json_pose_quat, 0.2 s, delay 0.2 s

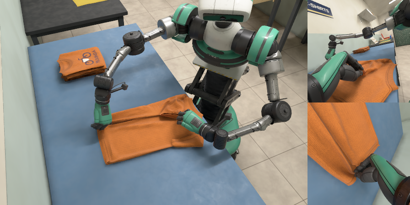R 733 -270 829, 9 -50 -86, 51 77 -39, 0, tips 16 42 125, 22 52 126, 4 47 125, -13 47 122, -27 49 109. L 498 27 840, -38 -63 -68, -12 76 -63, 0, tips 14 -40 124, 22 -50 126, 5 -49 126, -13 -47 122, -27 -49 109. Base. Camera 1213 332 1753, -57 -37 -73, -54 84 0
{"right": {"position": [0.733, -0.270, 0.829], "rotation": [0.110, 0.244, 0.933, -0.240], "gripper": 0.000, "thumb": [0.016, 0.042, 0.125], "index": [0.022, 0.052, 0.126], "middle": [0.004, 0.047, 0.125], "ring": [-0.013, 0.047, 0.122], "little": [-0.027, 0.049, 0.109]}, "left": {"position": [0.498, 0.027, 0.840], "rotation": [0.205, -0.010, -0.916, 0.344], "gripper": 0.000, "thumb": [0.014, -0.040, 0.124], "index": [0.022, -0.050, 0.126], "middle": [0.005, -0.049, 0.126], "ring": [-0.013, -0.047, 0.122], "little": [-0.027, -0.049, 0.109]}, "base": [0.000, 0.000, 0.000]}

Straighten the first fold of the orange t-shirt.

{"right": {"position": [0.733, -0.271, 0.828], "rotation": [0.114, 0.241, 0.929, -0.254], "thumb": [0.022, 0.084, 0.098], "index": [0.018, 0.026, 0.113], "middle": [0.005, 0.034, 0.118], "little": [-0.028, 0.049, 0.109]}, "left": {"position": [0.499, 0.029, 0.838], "rotation": [0.209, -0.010, -0.914, 0.348], "thumb": [0.021, -0.082, 0.099], "index": [0.018, -0.025, 0.112], "middle": [0.005, -0.034, 0.118]}}
